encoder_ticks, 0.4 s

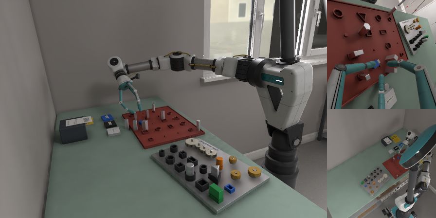R joints 111 54 -112 47 -36 103 126, 624 -340 922, -22 67 -71, 71 61 36, 33, tips 0 -23 199, 20 11 199, -20 11 199. Torso joints 206. Base. Camera 806 703 1301, -28 -90 -34, -95 31 -5
3308,2663,772,2588,1641,3225,3477,33,0,-23,199,20,11,199,-20,11,199,206,0,0,2048

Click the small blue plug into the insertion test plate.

3301,2660,770,2573,1642,3229,3473,33,0,-23,199,20,11,199,-19,11,199,206,0,0,2048
